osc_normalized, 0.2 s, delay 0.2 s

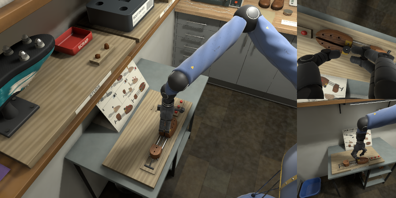R 778 -32 120, 2 2 -100, -21 98 2, 25, tips 0 -27 159, 15 21 160, -15 21 160. Base. Camera 537 658 1150, 29 -60 -74, -91 -41 -3

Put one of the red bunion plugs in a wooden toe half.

[-0.004, -0.188, -0.038, 0.010, 0.015, -0.494, 0.75, 0.000, 0.003, -0.005, 0.000, 0.000, 0.000, 0.000, 0.000, 0.000, 0.000, 0.000, 0.000]
